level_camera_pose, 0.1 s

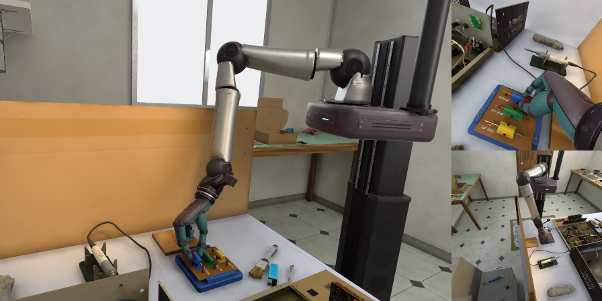R -52 416 709, 20 92 -33, -86 0 -51, 5, tips 16 32 125, 16 59 126, 7 44 68, -10 41 60, -21 40 54. Base. Camera 465, 1 20 98, 100 -7 0
R487604427520592467414500449005t500500500i500500500m500500500r500500500l500500500 B500500500

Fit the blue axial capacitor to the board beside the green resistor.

R487606427520592467414500449000t500502499i500497500
